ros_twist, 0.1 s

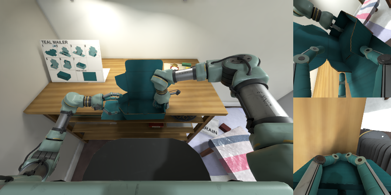R 487 -106 12, 1 -17 -99, -91 41 -8, 2, tips 0 -8 144, 2 0 143, -15 8 138. L 487 169 62, 21 -93 -31, -88 -4 -48, 101, tips 0 60 146, 50 -29 147, -50 -29 146. Base. Head 0 50. Camera 100 1 568, 64 0 -77, 0 -100 0

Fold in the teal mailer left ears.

right_twist: {linear: {x: 0.000, y: 0.000, z: 0.000}, angular: {x: 0.00, y: 0.00, z: 0.00}}
right_gripper: {position: 0.016}
right_thumb: {thumb_x: 0.000, thumb_y: 0.000, thumb_z: 0.000}
right_index: {index_x: 0.000, index_y: 0.000, index_z: 0.000}
right_middle: {middle_x: 0.000, middle_y: 0.000, middle_z: 0.000}
left_twist: {linear: {x: -0.032, y: -0.056, z: -0.012}, angular: {x: -0.01, y: 0.00, z: -0.43}}
left_gripper: {position: 0.100}
left_thumb: {thumb_x: 0.000, thumb_y: 0.000, thumb_z: 0.000}
left_index: {index_x: 0.000, index_y: 0.000, index_z: 0.000}
left_middle: {middle_x: 0.000, middle_y: 0.000, middle_z: 0.000}
cmd_vel: {linear: {x: 0.000, y: 0.000}, angular: {z: 0.00}}
head: {pan: 0.00, tilt: 0.00}
